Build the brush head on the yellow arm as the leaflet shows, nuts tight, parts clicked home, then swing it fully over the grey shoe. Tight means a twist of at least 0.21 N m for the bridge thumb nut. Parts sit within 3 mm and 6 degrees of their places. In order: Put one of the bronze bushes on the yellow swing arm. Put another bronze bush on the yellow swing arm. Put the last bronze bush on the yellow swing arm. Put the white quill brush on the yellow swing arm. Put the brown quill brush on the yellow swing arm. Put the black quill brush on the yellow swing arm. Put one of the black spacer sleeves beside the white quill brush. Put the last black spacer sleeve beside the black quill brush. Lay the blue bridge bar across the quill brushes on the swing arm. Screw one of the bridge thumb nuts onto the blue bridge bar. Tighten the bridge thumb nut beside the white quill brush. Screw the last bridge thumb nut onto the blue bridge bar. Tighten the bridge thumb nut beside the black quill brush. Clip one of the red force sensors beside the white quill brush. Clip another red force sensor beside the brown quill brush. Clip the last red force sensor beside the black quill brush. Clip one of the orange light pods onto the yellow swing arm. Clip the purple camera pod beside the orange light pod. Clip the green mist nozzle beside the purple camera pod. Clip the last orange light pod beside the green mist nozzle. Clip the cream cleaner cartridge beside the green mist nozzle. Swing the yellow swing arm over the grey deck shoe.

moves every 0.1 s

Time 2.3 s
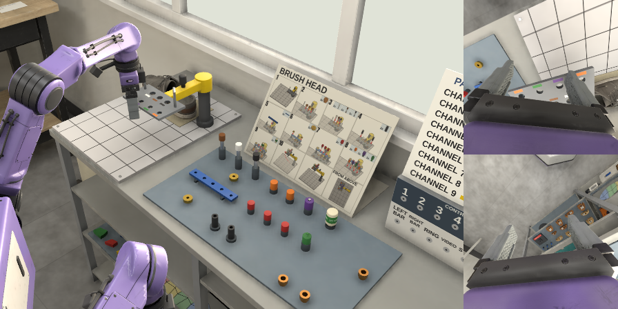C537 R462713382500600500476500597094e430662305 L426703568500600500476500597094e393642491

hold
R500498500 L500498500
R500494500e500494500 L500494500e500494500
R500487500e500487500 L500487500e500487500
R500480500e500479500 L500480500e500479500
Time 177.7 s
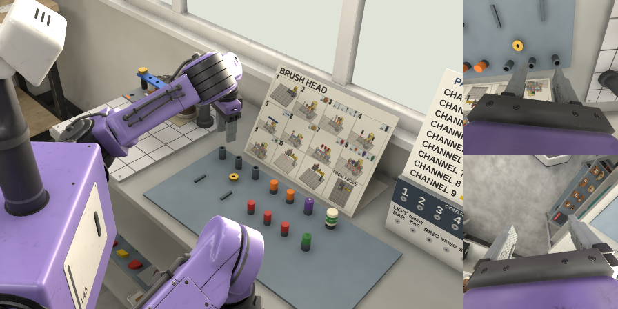C537 R496672353500600500503500600094e444620287 L494720558500600500453500588047e486630482

L526536483500478500500e511521493
L526534484500478500500e510521494
L521529486500477500500e508518495
L517522489500477499500e506514496
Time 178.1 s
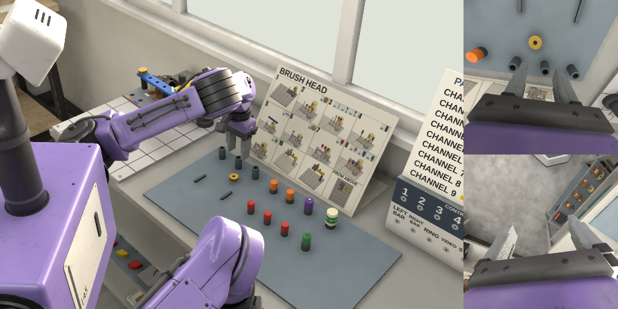C537 R496672353500600500503500600094e444621287 L503734552499600500428499569047e489637480

L510513493500483499500
hold
L501501499
hold
hold
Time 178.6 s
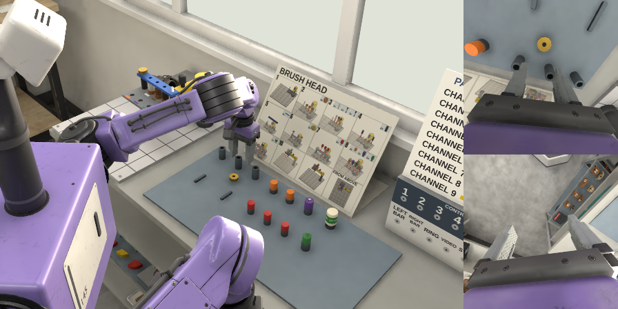C537 R496672353500600500503500600094e444620287 L505736551500600500420500560047e490640479

L496505494500494500500
L491510488500487500500
L487515483500482500500
L487517483500480500500
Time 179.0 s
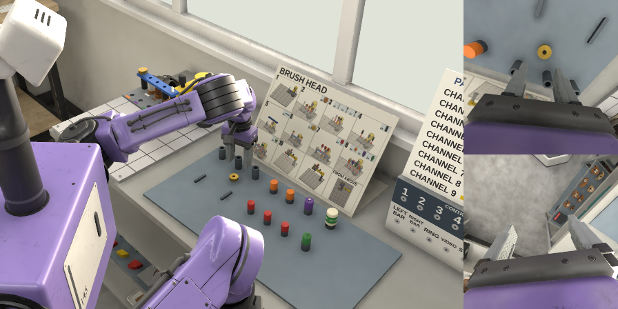C537 R496672353500600500503500600094e444620287 L503739548500600500413500550047e491639477

L489521485500480500500e504508493
L491523488499482500500e504511496
L494522493500487500500
L497517497500492500500
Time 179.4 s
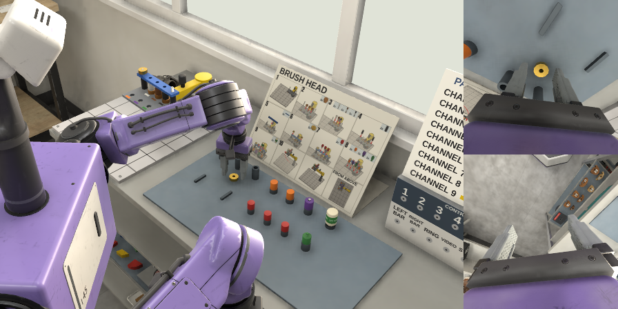C537 R496672353500600500503500600094e444620287 L500747543500600500405500530047e492642475

L499511499
hold
hold
hold
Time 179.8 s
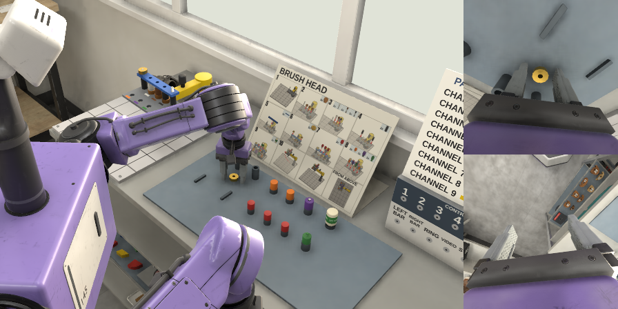C537 R496672353500600500503500600094e444620287 L499749543500600500404500527047e492644476

L500500500500500500460
L500500500500500500460
L500500500500500500471
hold
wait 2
